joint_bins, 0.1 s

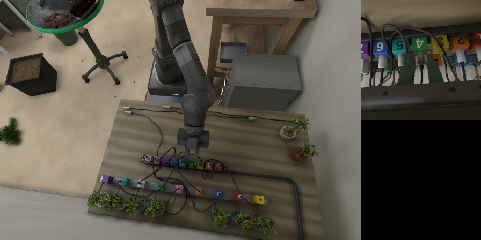R joints -31 27 88 -43 32 62, 648 202 60, 70 -1 -71, 1 100 0, 19. Torso joints 254. Base. Camera 784 221 740, -40 -11 -91, -11 99 -7

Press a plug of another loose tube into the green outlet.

127 125 129 128 129 128 45 128 128 128 128
